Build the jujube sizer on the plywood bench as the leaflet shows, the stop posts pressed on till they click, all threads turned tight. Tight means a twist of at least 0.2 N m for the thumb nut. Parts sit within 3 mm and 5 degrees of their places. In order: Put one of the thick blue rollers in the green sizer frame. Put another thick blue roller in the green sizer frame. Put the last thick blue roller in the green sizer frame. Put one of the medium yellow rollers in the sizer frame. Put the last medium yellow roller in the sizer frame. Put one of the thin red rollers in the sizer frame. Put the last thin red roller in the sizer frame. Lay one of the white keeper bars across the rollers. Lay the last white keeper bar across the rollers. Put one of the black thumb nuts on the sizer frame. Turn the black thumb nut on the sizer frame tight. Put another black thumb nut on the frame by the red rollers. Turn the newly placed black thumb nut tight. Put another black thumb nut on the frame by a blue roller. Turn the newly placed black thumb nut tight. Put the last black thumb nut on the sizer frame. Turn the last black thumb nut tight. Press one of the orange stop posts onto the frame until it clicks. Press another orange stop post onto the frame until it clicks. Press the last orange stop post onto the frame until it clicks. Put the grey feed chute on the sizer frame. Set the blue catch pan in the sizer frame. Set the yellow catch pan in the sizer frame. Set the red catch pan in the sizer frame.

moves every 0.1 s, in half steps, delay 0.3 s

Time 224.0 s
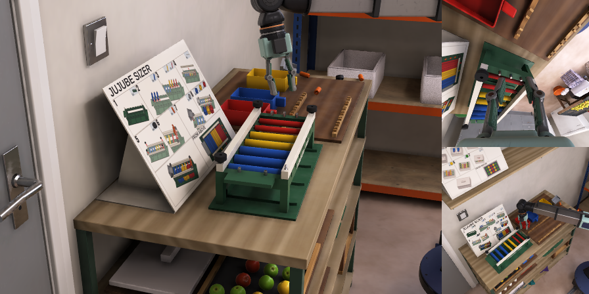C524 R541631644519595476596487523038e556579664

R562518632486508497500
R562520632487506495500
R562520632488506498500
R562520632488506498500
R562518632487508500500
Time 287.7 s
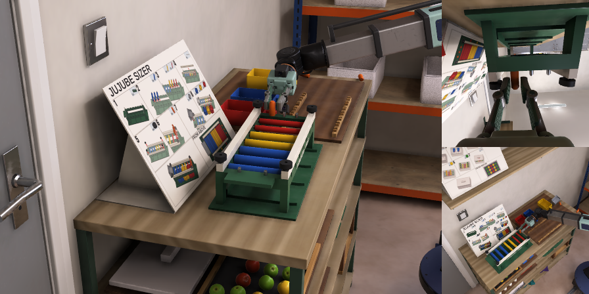C524 R532641636472521406596499472020e572623689

R504496518
R508482531
R510466536
R510438536502500501500
R510418536507498505507
R517428557518496509500
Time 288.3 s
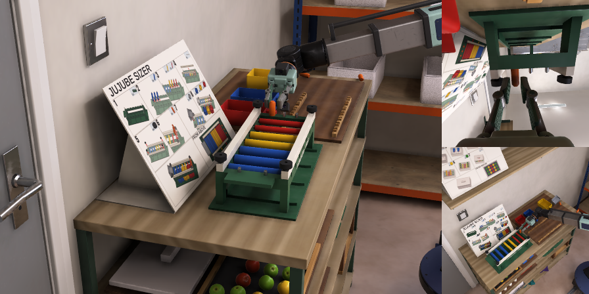C524 R533639639472521406596499471020e573621692

R526454584531494516500
R534486615542492520500
R539506632549492524500
R540516640552490526500
R541520643555490525500
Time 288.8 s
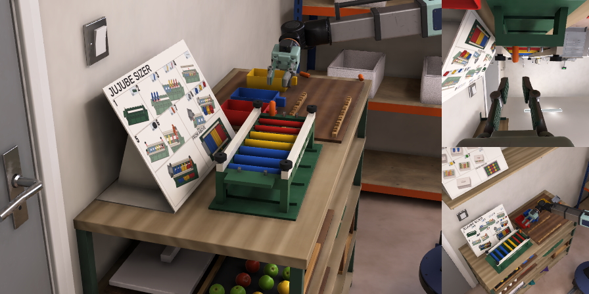C524 R537627652473531409596509475027e577606701

R540520645556488523500
R542520646556488521500
R542522646555486518500
R542522646556484516500
R542522646556482514500
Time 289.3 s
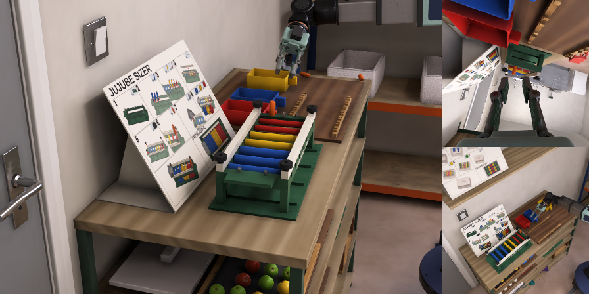C524 R545631680471557423594532489027e586596718

R542520647557482513500
R542520647558480511500
R542520647559480509500
R542520647558480504500
R542520647559480502500
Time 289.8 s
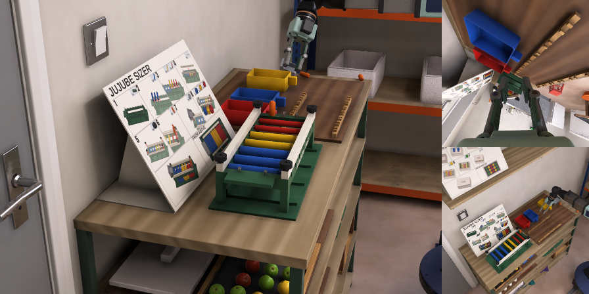C524 R553635708472579446590541513027e593589731

R543520648558478498500
R542520646558476494500
R543518648557476491500
R542518647555476488500
R541520643554478488500
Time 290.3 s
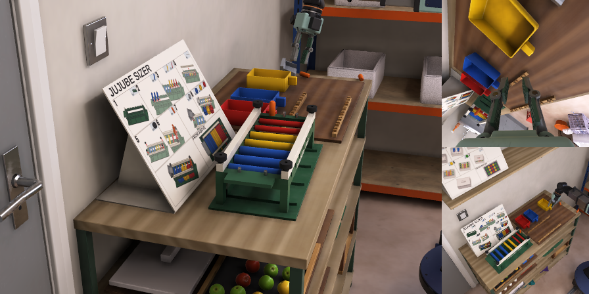C524 R562639737476594476586532540027e598585741

R537522635552480487500
R532530614545482489500
R524540590535486492500
R515552557524490494500
R508560531
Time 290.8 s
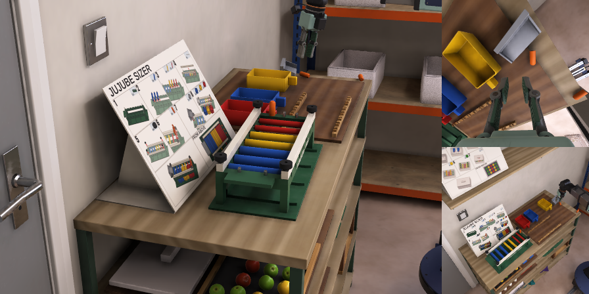C524 R570642764484599506580509560027e601586749

R503554514507498498500
R500544504
R499526502
R500514500
hold
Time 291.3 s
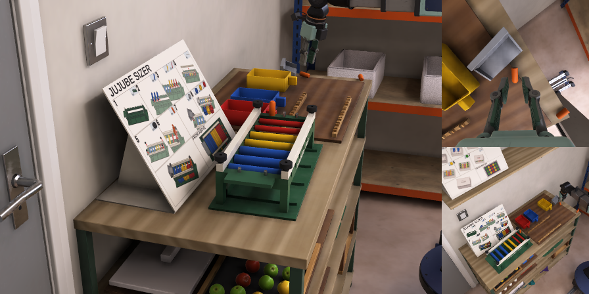C524 R572652772487598516577500564027e601595751

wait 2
R500508496
R500518494
R500530494
R500538496
R501538498
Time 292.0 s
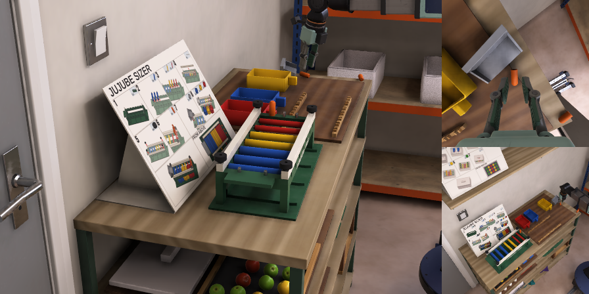C524 R572655771487598516577500564027e601597750

R500532500
R500520500
hold
hold
R500500500500500500473
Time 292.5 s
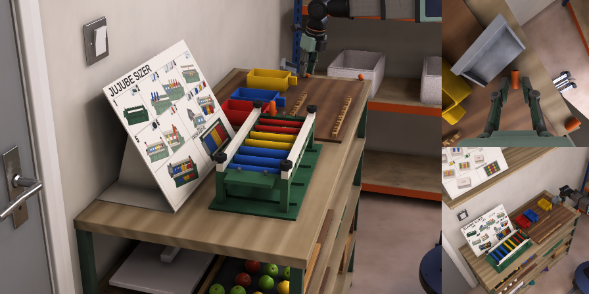C524 R572661771487598516577500564027e601603750

R500500500
hold
hold
hold
hold
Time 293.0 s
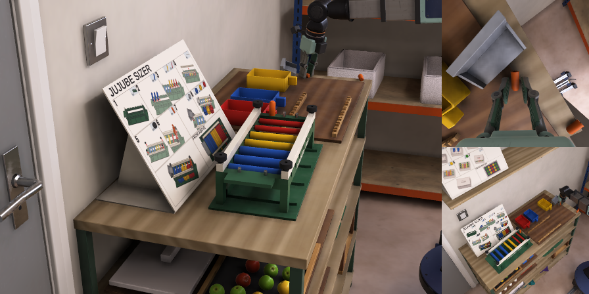C524 R572662771487598516577500564015e601603750

R500486500
R500468500
R501434498
R499408491497502501500
R493400472490504503500
R486410446481508506500
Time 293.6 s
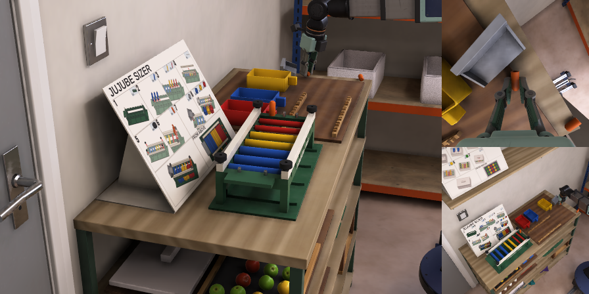C524 R572658771487598516577500564015e601600750

R479436411469512508500
R473458383460518511500
R469472365453520512500
R466478355448522513500
R465480353446522512500
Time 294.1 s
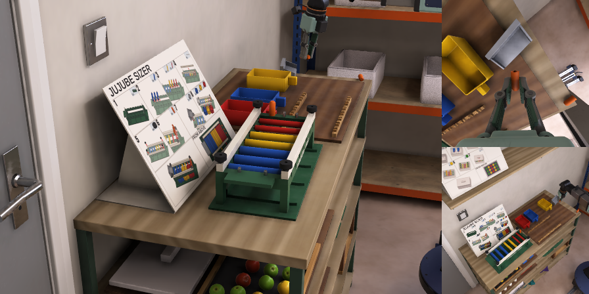C524 R569642759483599504581511558015e601586746

R466482351447522510500
R466482351446522508500
R466482351445520505500
R465482353444520501500
R465482353444520496500
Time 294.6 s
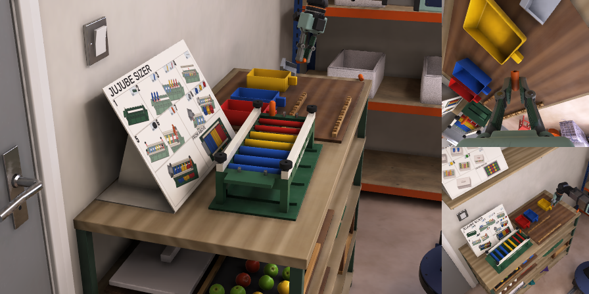C524 R562638731475593474586534538015e600585736

R467480353444520494500
R467480353445518493500
R467480353443518492500
R465480353444516490500
R465480353445516488500
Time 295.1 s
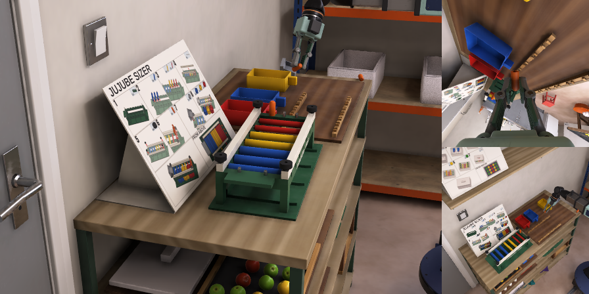C524 R556634702471579447590541512015e596589725

R465480353446514484500
R467480353445512482500
R467480353446510478500
R467482353446510478500
R467480353447510476500
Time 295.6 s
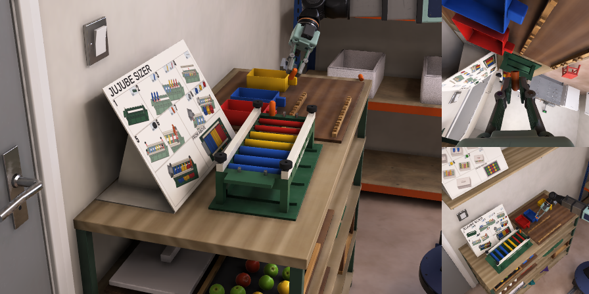C524 R549630674470558424594533488015e591596712

R466482355447510476500
R466486360447508476500
R472500381456506480500
R480518410466506483500
R488536446
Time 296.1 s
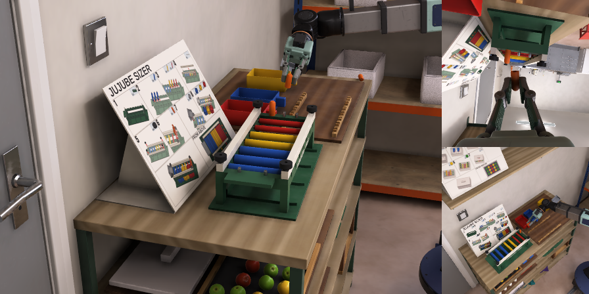C524 R542626643472531409596509474015e583604695

R493550474
R497550490
R499542497498500499500
R500526500
hold
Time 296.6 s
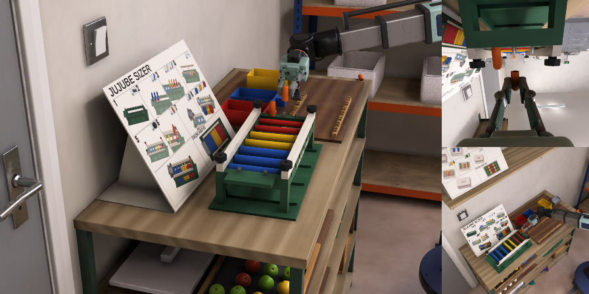C524 R540633633472521406596500471015e581615687

hold
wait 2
R500506500
R500510500
R500518500503500499500
R498520499
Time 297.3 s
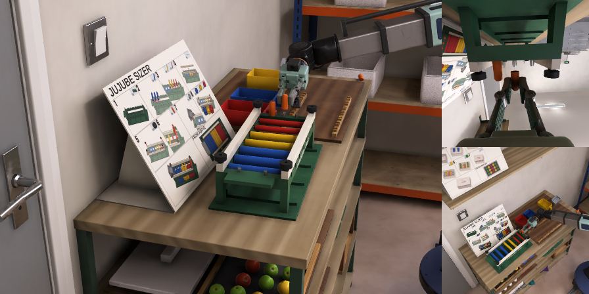C524 R540636633472521406596500471015e580619687

R500522500
R500522500
R500522500
R500522500
R500520500
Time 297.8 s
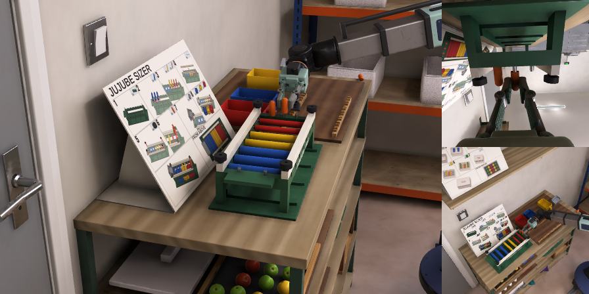C524 R540639633472522407596500471015e580621687

R500522500
hold
hold
hold
R500514500
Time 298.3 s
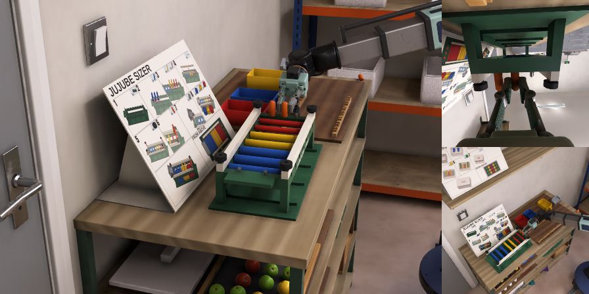C524 R540641633472520406596500471015e580624687

R500508500
R500502500
R500496500
hold
hold
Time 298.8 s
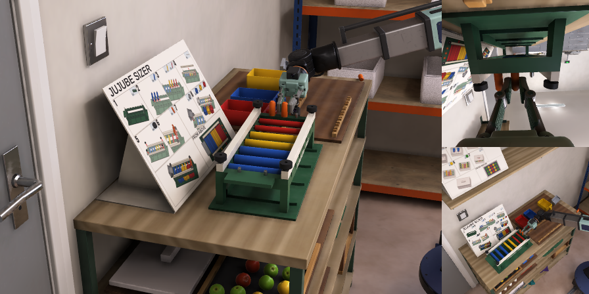C524 R540641633472520406596500471015e580623687

hold
R500496500500500500510
R500496500500500500505
hold
hold
hold
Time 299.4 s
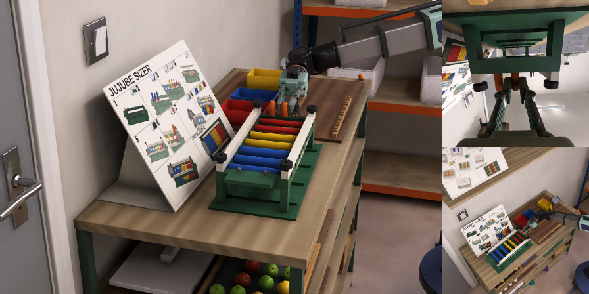C524 R540641633472522407596500471015e580622687

hold
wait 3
R503498510
R506494519
R508482531
R510466536
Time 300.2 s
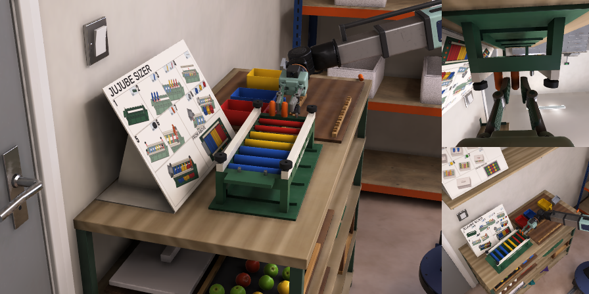C524 R540641633472522407596500471020e580622687

R513440535502500501500
R515420533506500502507
R530432552516500502500
R544460576526500503500
R561492601535500502500
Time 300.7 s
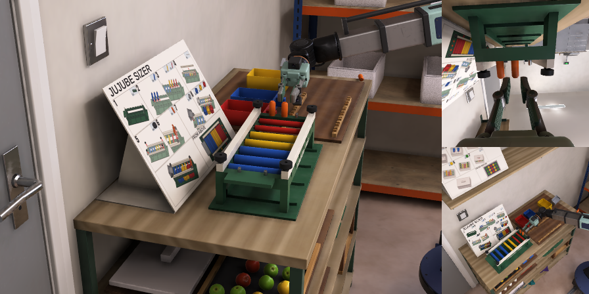C524 R542633640472523407596500471020e582615692

R568510617541500504500
R574522623545500504500
R575524626547500505500
R576526628548500503500
R576526628546500502500
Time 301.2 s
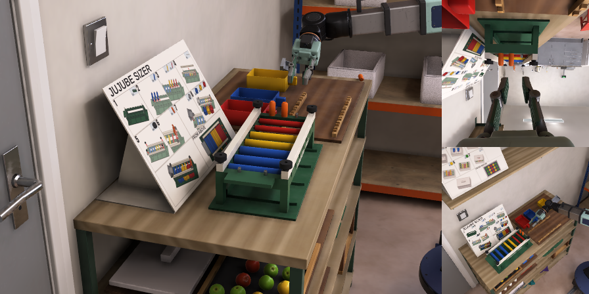C524 R553629658471542414596509472027e594602704

R576526630547498500500
R576528630548498498500
R576528630548498496500
R576528630547498494500
R577526631548500492500
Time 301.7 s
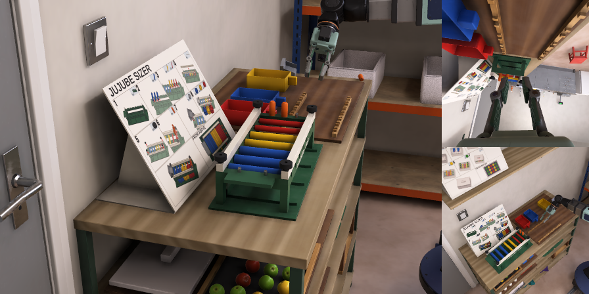C524 R568634683470566431595519477027e609595716

R577526631548498492500
R577524631548500490500
R577526631547498489500
R576526630547500488500
R576526630546500485500
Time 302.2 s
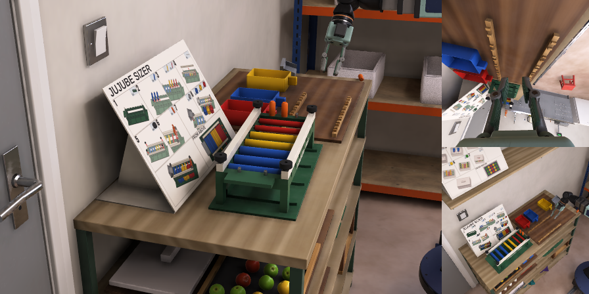C524 R583639709474585455596521484027e621590725

R577524631547500483500
R577524631545500482500
R577524631544500480500
R577524631544500480500
R577524631542500477500
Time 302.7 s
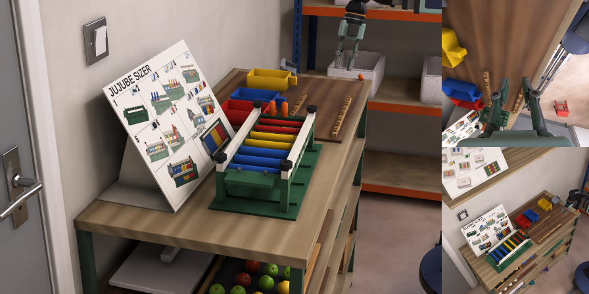C524 R598644734482597483598516489027e630589732

R576524628542500477500
R568526615539500480500
R558528598534500483500
R541532568524500487500
R525536543516500491500
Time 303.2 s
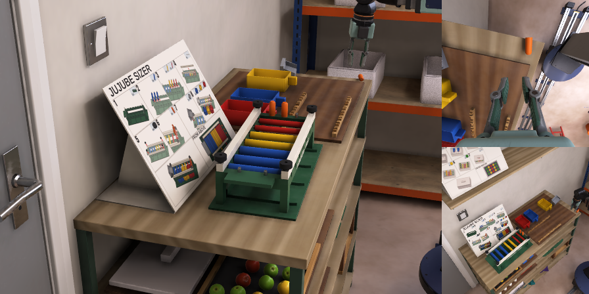C524 R613649759496599510600505492027e636591740

R511536523
R503530510
R501522503
hold
R500504500
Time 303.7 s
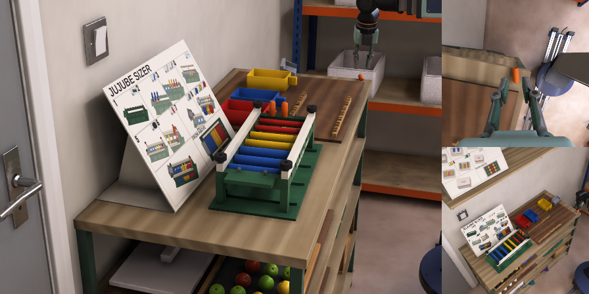C524 R618655768502598521600500492027e638597742

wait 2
R500508500
R499516497
R499528497500498500500
R500536496
R500536496
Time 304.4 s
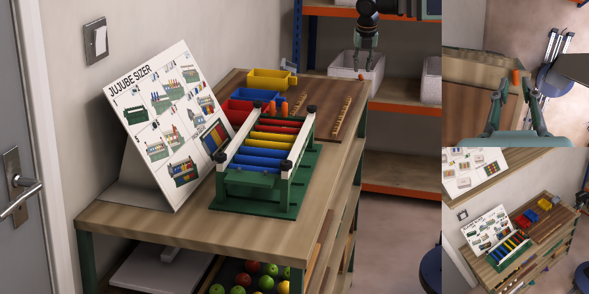C524 R618657768502598521600500492027e638599742

R499530497
R499520497
hold
hold
R500502500500500500473
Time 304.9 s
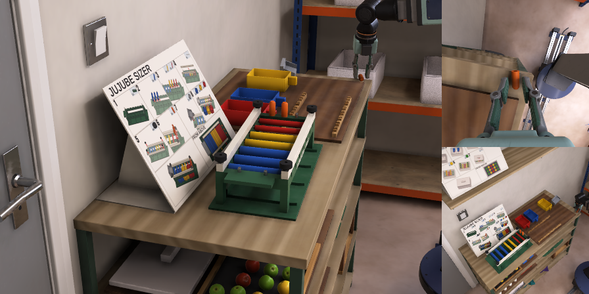C524 R618663768502598521600500493027e637604742

hold
hold
hold
hold
hold
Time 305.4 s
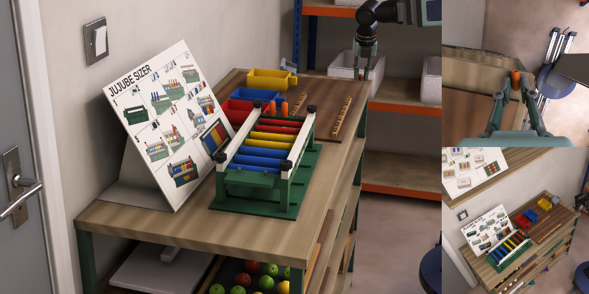C524 R618664768501598521600500493015e637604742

R500480500
R499458497
R494428487495500502500
R486414469490500505500
R468422437481500510500
R450442405473500516500
R437462381465500519500
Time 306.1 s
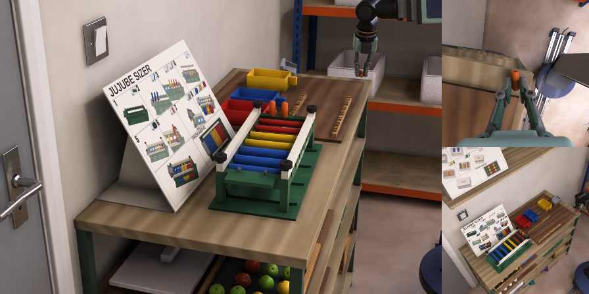C524 R617657767501598520600500493015e637597741

R431472368460500522500
R429474363456500522500
R427476362456500522500
R428476360456500522500
R428476360454500519500
